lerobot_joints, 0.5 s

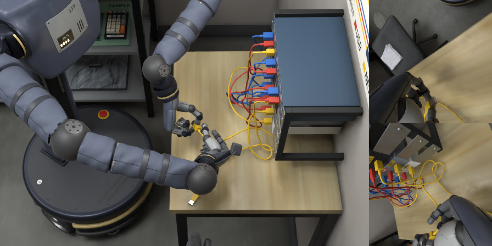R joints 89 13 -110 42 -20 79 -147, 581 11 141, -76 63 -14, 47 39 -79, 15, tips 15 26 124, 15 68 125, 6 44 74, -10 40 66, -22 39 60. L joints 94 20 -104 110 57 -72 -40, 530 28 87, 80 32 -51, 23 62 75, 4, tips 18 -33 106, 19 -59 108, 7 -45 63, -10 -43 56, -22 -42 51. Torso joints 646. Camera 1019 -656 1394, -34 43 -84, 81 58 -3
{"right_j1.pos": 89.1, "right_j2.pos": 13.1, "right_j3.pos": -110.4, "right_j4.pos": 41.6, "right_j5.pos": -19.8, "right_j6.pos": 79.5, "right_j7.pos": -147.1, "right_grip.pos": 15, "right_thumb_x.pos": 15.0, "right_thumb_y.pos": 26.0, "right_thumb_z.pos": 124.2, "right_index_x.pos": 15.3, "right_index_y.pos": 67.5, "right_index_z.pos": 125.2, "right_middle_x.pos": 6.4, "right_middle_y.pos": 43.6, "right_middle_z.pos": 74.3, "right_ring_x.pos": -9.8, "right_ring_y.pos": 40.3, "right_ring_z.pos": 66.3, "right_little_x.pos": -21.5, "right_little_y.pos": 39.0, "right_little_z.pos": 59.6, "left_j1.pos": 93.6, "left_j2.pos": 20.4, "left_j3.pos": -103.8, "left_j4.pos": 110.5, "left_j5.pos": 57.0, "left_j6.pos": -72.0, "left_j7.pos": -39.9, "left_grip.pos": 4, "left_thumb_x.pos": 18.1, "left_thumb_y.pos": -33.0, "left_thumb_z.pos": 106.4, "left_index_x.pos": 19.0, "left_index_y.pos": -58.5, "left_index_z.pos": 108.4, "left_middle_x.pos": 6.8, "left_middle_y.pos": -44.8, "left_middle_z.pos": 62.7, "left_ring_x.pos": -10.3, "left_ring_y.pos": -42.8, "left_ring_z.pos": 55.9, "left_little_x.pos": -22.0, "left_little_y.pos": -41.8, "left_little_z.pos": 50.7, "t1.pos": 645.7}

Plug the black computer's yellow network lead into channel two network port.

{"right_j1.pos": 86.7, "right_j2.pos": 5.9, "right_j3.pos": -110.9, "right_j4.pos": 31.7, "right_j5.pos": -24.9, "right_j6.pos": 86.6, "right_j7.pos": -161.1, "right_grip.pos": 15, "right_thumb_x.pos": 14.8, "right_thumb_y.pos": 25.9, "right_thumb_z.pos": 124.9, "right_index_x.pos": 14.5, "right_index_y.pos": 67.7, "right_index_z.pos": 125.6, "right_middle_x.pos": 6.5, "right_middle_y.pos": 43.6, "right_middle_z.pos": 74.7, "right_ring_x.pos": -9.8, "right_ring_y.pos": 40.4, "right_ring_z.pos": 66.4, "right_little_x.pos": -21.2, "right_little_y.pos": 39.0, "right_little_z.pos": 58.7, "left_j1.pos": 97.1, "left_j2.pos": 23.3, "left_j3.pos": -105.5, "left_j4.pos": 111.7, "left_j5.pos": 64.7, "left_j6.pos": -68.9, "left_j7.pos": -57.7, "left_grip.pos": 0, "left_thumb_x.pos": 18.3, "left_thumb_y.pos": -38.6, "left_thumb_z.pos": 103.3, "left_index_x.pos": 19.6, "left_index_y.pos": -51.1, "left_index_z.pos": 104.4, "left_middle_x.pos": 6.8, "left_middle_y.pos": -45.0, "left_middle_z.pos": 63.3, "left_ring_x.pos": -10.6, "left_ring_y.pos": -42.4, "left_ring_z.pos": 55.7, "left_little_x.pos": -21.5, "left_little_y.pos": -41.8, "left_little_z.pos": 50.6, "t1.pos": 647.4}
